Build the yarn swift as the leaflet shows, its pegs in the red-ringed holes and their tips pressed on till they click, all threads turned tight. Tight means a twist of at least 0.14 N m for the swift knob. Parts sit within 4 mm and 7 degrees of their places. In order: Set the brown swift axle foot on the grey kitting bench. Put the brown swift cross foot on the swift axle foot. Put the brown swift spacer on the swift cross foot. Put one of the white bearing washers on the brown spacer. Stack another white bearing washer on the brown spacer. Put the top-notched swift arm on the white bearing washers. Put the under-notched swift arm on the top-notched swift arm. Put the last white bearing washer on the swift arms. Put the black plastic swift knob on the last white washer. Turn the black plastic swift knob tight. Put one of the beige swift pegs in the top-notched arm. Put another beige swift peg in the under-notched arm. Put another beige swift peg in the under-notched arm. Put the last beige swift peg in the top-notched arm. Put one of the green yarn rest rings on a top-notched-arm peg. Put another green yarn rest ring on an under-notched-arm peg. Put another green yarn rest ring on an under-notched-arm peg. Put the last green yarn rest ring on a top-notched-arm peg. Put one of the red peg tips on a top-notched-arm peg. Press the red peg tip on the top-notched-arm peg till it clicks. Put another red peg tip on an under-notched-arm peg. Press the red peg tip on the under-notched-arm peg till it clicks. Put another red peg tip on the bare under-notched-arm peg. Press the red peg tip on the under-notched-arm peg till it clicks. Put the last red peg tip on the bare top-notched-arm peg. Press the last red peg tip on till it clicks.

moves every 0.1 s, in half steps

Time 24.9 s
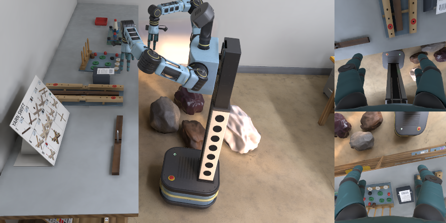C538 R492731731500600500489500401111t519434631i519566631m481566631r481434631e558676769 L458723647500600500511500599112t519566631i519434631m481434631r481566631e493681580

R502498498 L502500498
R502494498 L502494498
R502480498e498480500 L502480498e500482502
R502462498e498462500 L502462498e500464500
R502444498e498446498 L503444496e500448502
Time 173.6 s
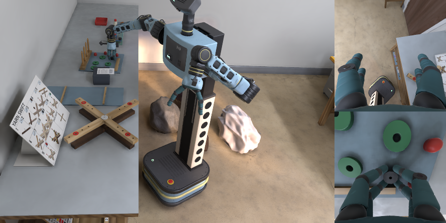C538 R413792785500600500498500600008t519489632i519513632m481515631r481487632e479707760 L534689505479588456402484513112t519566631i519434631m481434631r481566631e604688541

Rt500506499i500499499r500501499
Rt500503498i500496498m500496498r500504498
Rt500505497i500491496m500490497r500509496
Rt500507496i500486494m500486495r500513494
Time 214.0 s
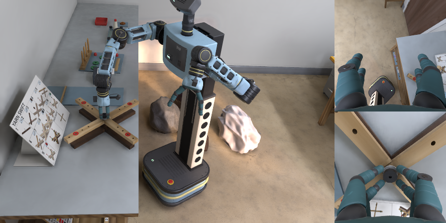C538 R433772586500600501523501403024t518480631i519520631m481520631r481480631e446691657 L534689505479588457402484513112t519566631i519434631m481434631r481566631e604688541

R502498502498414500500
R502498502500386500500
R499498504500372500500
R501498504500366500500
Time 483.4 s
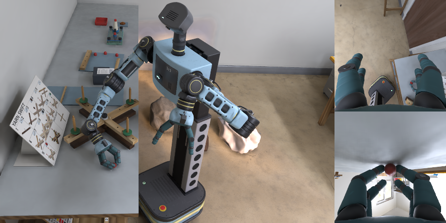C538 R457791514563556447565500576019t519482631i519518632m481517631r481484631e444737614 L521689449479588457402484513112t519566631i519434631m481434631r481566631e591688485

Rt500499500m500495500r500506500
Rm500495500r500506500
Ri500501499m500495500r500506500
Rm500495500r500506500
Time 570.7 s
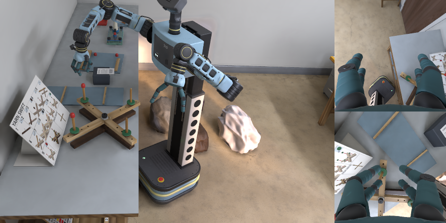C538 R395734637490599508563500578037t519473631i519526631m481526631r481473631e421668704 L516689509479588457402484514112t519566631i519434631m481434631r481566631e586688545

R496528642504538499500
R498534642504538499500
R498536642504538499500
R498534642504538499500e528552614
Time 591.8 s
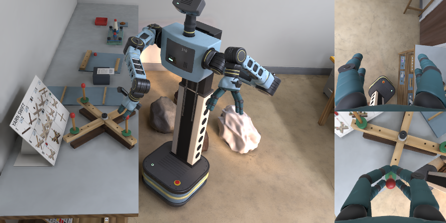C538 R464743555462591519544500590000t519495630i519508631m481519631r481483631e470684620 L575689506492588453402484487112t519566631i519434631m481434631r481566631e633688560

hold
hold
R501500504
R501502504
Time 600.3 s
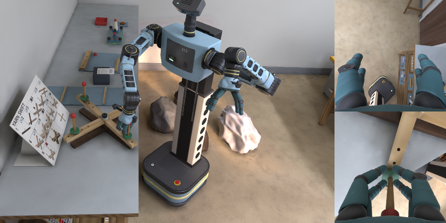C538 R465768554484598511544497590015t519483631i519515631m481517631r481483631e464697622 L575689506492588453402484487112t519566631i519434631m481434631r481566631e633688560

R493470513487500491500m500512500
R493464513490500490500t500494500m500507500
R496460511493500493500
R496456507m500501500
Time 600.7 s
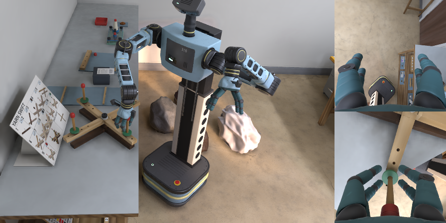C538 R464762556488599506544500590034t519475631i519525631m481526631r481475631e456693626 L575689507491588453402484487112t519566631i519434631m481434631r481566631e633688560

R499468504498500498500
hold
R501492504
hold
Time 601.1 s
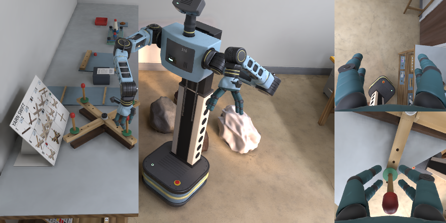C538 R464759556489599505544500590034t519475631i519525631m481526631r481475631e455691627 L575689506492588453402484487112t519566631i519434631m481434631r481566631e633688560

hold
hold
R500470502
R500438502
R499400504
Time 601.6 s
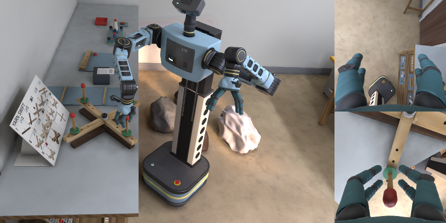C538 R464755556489599505544500590034t519475631i519525631m481526631r481475631e454689628 L575689506492588453402484487112t519566631i519434631m481434631r481566631e633688560

R495380513500502500500t500499500i500501500r500499501
R482392539502510500500
R466422569504522501500r500499500
R450462598506530501500
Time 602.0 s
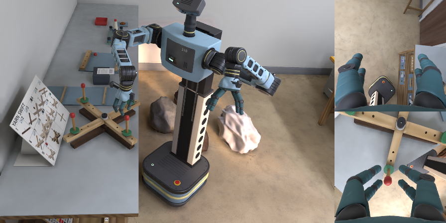C538 R462738560489599506549500587036t519474631i519526631m481526631r481474631e450680632 L575689506491588453402484487112t519566631i519434631m481434631r481566631e633688560

R440492617508536500500
R436512628510540500500
R435520632510542500500
R435524632510542500500
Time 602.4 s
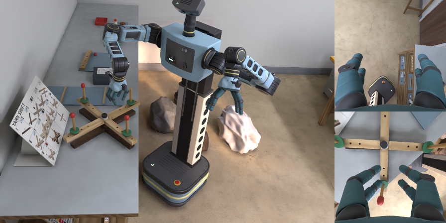C538 R452737580490599512566497575036t519474631i519526631m481526631r481474631e437679647 L575689506491588453402484487112t519566631i519434631m481434631r481566631e633688560

R435524632510542500500e446500606
R435524632510540500500e454504607
R435524632510540502500e462508609
R435524632510540502500e470514612
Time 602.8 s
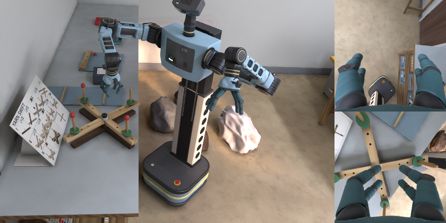C538 R441741601493598518582495558036t519474631i519526631m481526631r481474631e428679666 L575689506491588453402484487112t519566631i519434631m481434631r481566631e633688560

R435524632510542502500e477516614
R435524632510542500500e486518613
R435524632510542500500
R435526632510542500500
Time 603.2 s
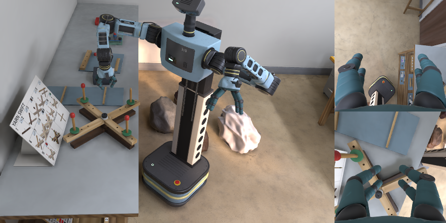C538 R430745622498597524593493537036t519474631i519526631m481526631r481474631e425682685 L575689506491588453402484487112t519566631i519434631m481434631r481566631e633688560

R435524632510542502500
R435524632510542502500
R435524632510540502500
R435524632510540502500
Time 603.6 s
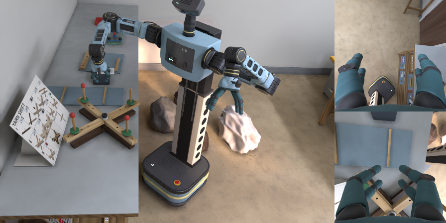C538 R420748643504596528599492513036t519474631i519526631m481526631r481474631e428687704 L575689507491588453402484487112t519566631i519434631m481434631r481566631e633688560

R435526632510540502500
R435526632510540502500
R437526634510542502500
R435524634510542502500
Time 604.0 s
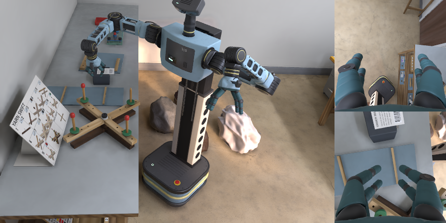C538 R409752665510595531599493490036t519474631i519526631m481526631r481474631e434691718 L575689507491588453402484487112t519566631i519434631m481434631r481566631e633688560

R435524634510542502500
R435524632510540502500
R435524632512540502500
R435522632510540502500
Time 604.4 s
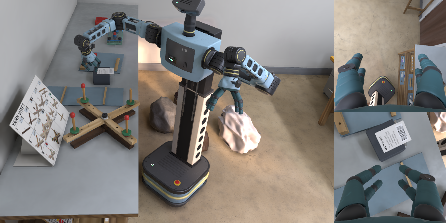C538 R398756686517593532594494467036t519474631i519526631m481526631r481474631e439693725 L575689507491588453402484487112t519566631i519434631m481434631r481566631e633688560

R437522634510540502500
R437522634509540504500
R437524634511540504500
R438528628511540504500
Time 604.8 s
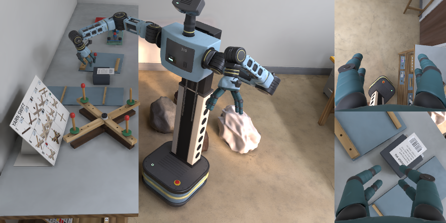C538 R388760707524592531584496446036t519474631i519526631m481526631r481474631e440694727 L575689507492588453402484487112t519566631i519434631m481434631r481566631e633688560

R442534619510536502500
R455542591507526504500
R472548560505516503500
R488536532
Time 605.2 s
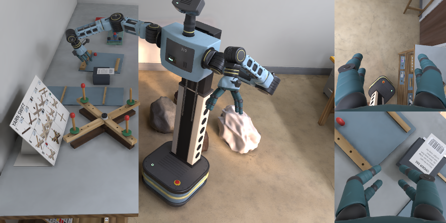C538 R380767723530591530573498432036t519474631i519526631m481526631r481474631e435694721 L574689507492588453402484487112t519566631i519434631m481434631r481566631e633688560

hold
R501506506
R502502502502500502500
hold
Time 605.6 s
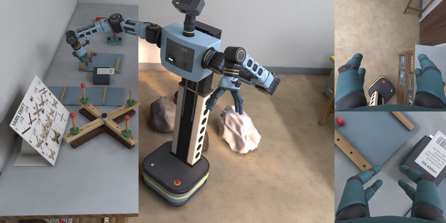C538 R379769725529591531572500431036t519474631i519526631m481526631r481474631e435695720 L575689507492588453402484487112t519566631i519434631m481434631r481566631e633688560

hold
hold
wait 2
R505498497
hold
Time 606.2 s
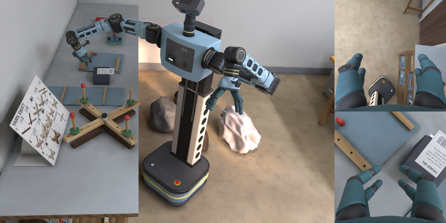C538 R379769725529591531572500431036t519474631i519526631m481526631r481474631e435695720 L574689507492588453402484487112t519566631i519434631m481434631r481566631e633688560

R505500497
hold
hold
hold
B500499499
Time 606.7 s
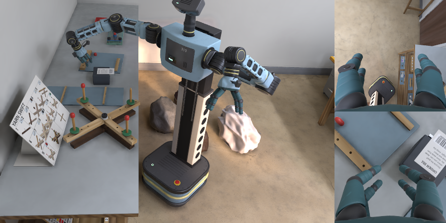C538 R379770724529591531572500431036t519474631i519526631m481526631r481474631e435695720 L574689507492588453402484487112t519566631i519434631m481434631r481566631e633688560

B498491491
B496478477
B493465463
B491455454
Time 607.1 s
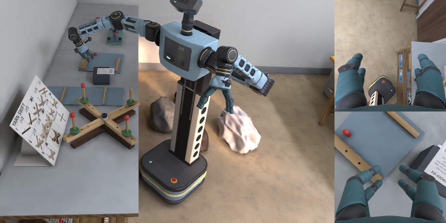C538 R380768740530591530568501427036t519474631i519526631m481526631r481474631e434695734 L561690511488588454402483493112t519566631i519434631m481434631r481566631e621688562

B489449448
B489449448
B490454453
B492464462
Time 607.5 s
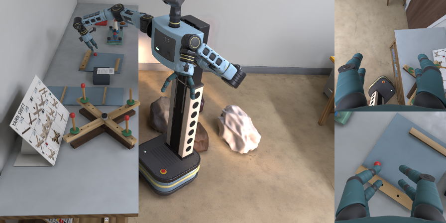C538 R379771786535591524556500417036t519474631i519526631m481526631r481474631e434695769 L523688532482588455402484509112t519566631i519434631m481434631r481566631e592688570

B495477475
B498490489
R506492491
hold
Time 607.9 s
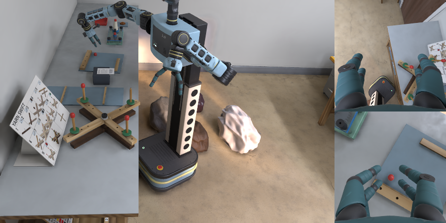C538 R382770798536591522552500415036t519474631i519526631m481526631r481474631e435695780 L514689537480588456402484513112t519566631i519434631m481434631r481566631e584688573

hold
hold
hold
hold
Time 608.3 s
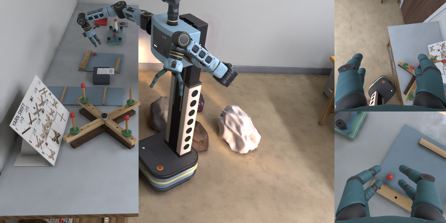C538 R382770797536591522552500415036t519474631i519526631m481526631r481474631e435695779 L514689537480588456402484513112t519566631i519434631m481434631r481566631e584688573

hold
hold
hold
hold
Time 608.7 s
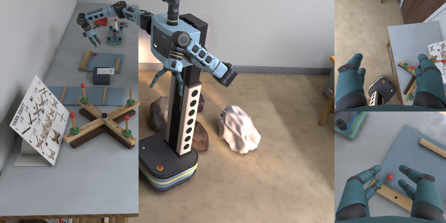C538 R382769797536591522552500415036t519474631i519526631m481526631r481474631e435695779 L514689537480588456402484513112t519566631i519434631m481434631r481566631e584688573

hold
R502520502
R502542502
R503566505
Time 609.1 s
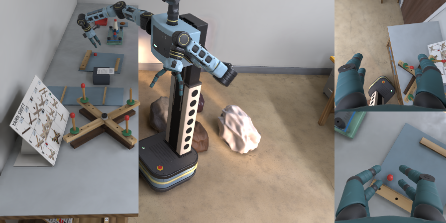C538 R382772798536591522552500415036t519474631i519526631m481526631r481474631e434695778 L514689537480588456402484513112t519566631i519434631m481434631r481566631e584688573

R503578505
R501576504
R502566502
R502548500
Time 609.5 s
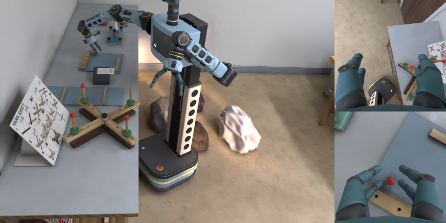C538 R382785798536590522552500415036t519474631i519526631m481526631r481474631e429700772 L514689537480588456402484513112t519566631i519434631m481434631r481566631e584688573

R502532500t500506500i500494500m500495500r500505500
R502520500
R502510500t500506500m500495500
Rt500506500i500494500m500495500r500505500
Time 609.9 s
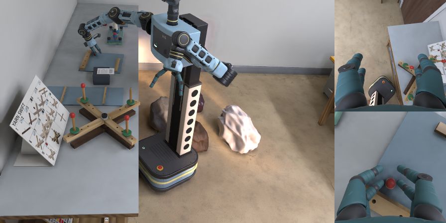C538 R382789798536591522552500415026t519479631i519521631m481522631r481478631e428703770 L514689537480588456402484513112t519566631i519434631m481434631r481566631e584688573

R502502500t500506500i500494500m500495500r500505500
R502500500t500506500i500494500m500495500
Rt500506500i500494500m500495500r500505500
Rt500506500i500494500m500499500r500499500
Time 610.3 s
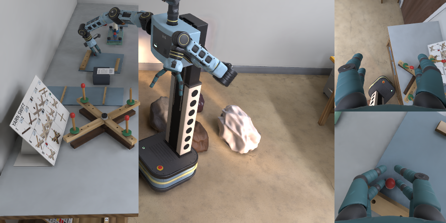C538 R382790798536591522552500415012t519486631i519515631m481518632r481481631e428703770 L514689537480588456402484513112t519566631i519434631m481434631r481566631e584688573

Rt500506500i500494500r500499500
Rt500506500i500494500
Rt500506500i500494500
Ri500494500
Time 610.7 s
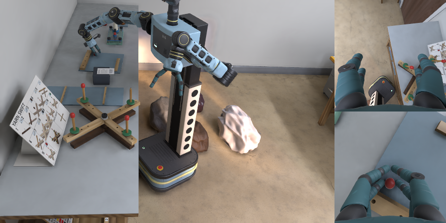C538 R382790798536591522552500415000t519493632i519509631m481518632r481480631e428703770 L514689537480588456402484513112t519566631i519434631m481434631r481566631e584688573

Rt500502498i500496498m500494498r500505498
Rt500503497i500494496m500492497r500508497
Rt500502498i500496497m500493498r500506498
Rt500504499i500495498m500493498r500507499
hold
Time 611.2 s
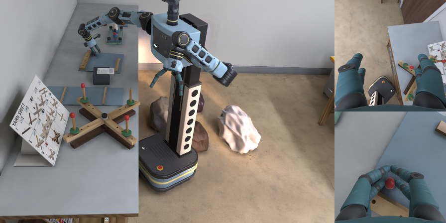C538 R382790798536591522552500415000t519494631i519507631m481517631r481481631e428703770 L514689537480588456402484513112t519566631i519434631m481434631r481566631e584688573

hold
hold
R502488500r500507498
R502474500
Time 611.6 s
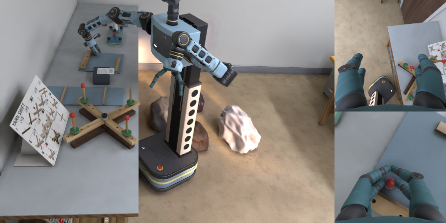C538 R382789798536591522552500415000t519495631i519507631m481517631r481481631e428703770 L514689537480588456402484513112t519566631i519434631m481434631r481566631e584688573

R505452497
R511436488t500503499i500495498
R524430462498498500500
R538430434498494500500
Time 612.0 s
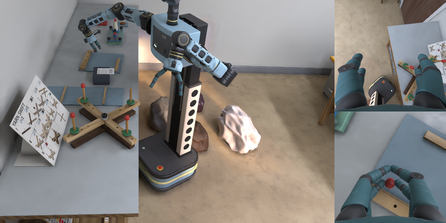C538 R384779795536591522553500415000t519495631i519507631m481517631r481481631e432697776 L514689537480588456402484513112t519566631i519434631m481434631r481566631e584688573

R551440408500490500500i500496498
R561450390500490500500t500502498
R566458381500488500500
R570460375498488498500
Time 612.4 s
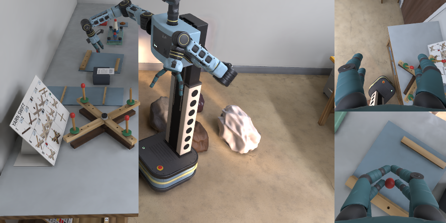C538 R393771777533591525558501419000t519494630i519507631m481517631r481481631e442694785 L514689537480588456402484513112t519566631i519434631m481434631r481566631e584688573

R572462376498488498500t500502499
R572464376498488498500
R572464376498488498500
R572464376498490498500
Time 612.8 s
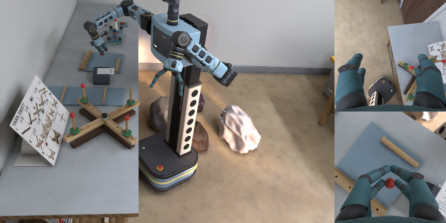C538 R404765756531591527564501423000t519494630i519507631m481517631r481481631e445693787 L514689537480588456402484513112t519566631i519434631m481434631r481566631e584688573

R572464374498490498500
R572464376498488498500
R572466374498488498500
R570466375498488498500
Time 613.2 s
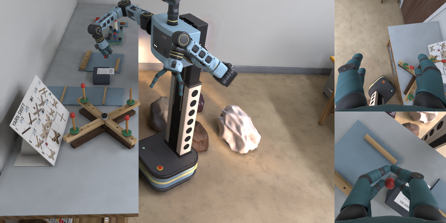C538 R415759735529591530569501428000t519494630i519507631m481517631r481481631e440693784 L514689537480588456402484513112t519566631i519434631m481434631r481566631e584688573

R572466376499488496500e436496442 Le500500498
R572464376499488496500e430490429
R572464376498488498500e427486416
R572464376498488498500e429482404
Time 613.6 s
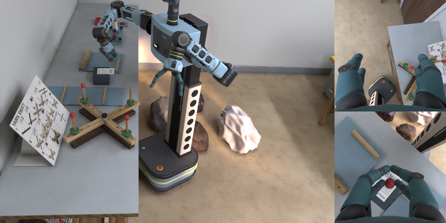C538 R426753715527591532574501433000t519494630i519507631m481517631r481481631e429692773 L514689537480588456402484513112t519566631i519434631m481434631r481566631e584688573

R572464376498488498500
R572464376498490498500i500497498
R572464376498490498500
R574464376498490498500
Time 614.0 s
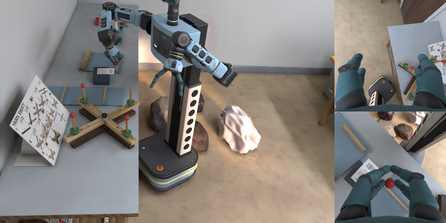C538 R437747694525591533578501438000t519494630i519507630m481517631r481481631e418689754 L514689536480588456402484513112t519566631i519434631m481434631r481566631e584688573

R574464376498488498500
R574466376498488498500e481476349
R574466376498488498500e493480350
R572464376498488498500e508480349
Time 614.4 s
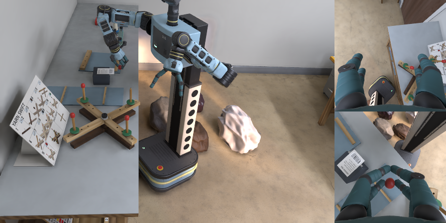C538 R448742673523591535583501444000t519494630i519507630m481517631r481481631e413686730 L514689536480588456402484513112t519566631i519434631m481434631r481566631e584688573

R572464376498488498500e522482349
R574466376498488498500e537470352
R574466376498488498500e550464361
R573464378498488498500e564468364
